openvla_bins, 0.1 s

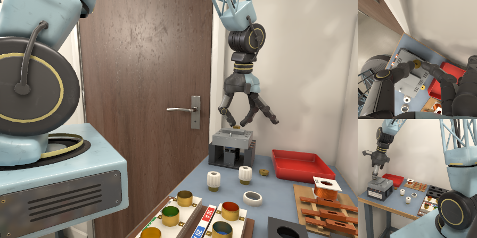R 212 7 712, 2 92 40, 100 -3 2, 15, tips 0 -18 174, 30 122 159, 0 20 178, -30 121 160. Camera 264, 0 -99 -17

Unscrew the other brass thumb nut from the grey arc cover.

128 128 128 128 128 128 49 128 128 128 128 128 128 128 128 128 128 128 128
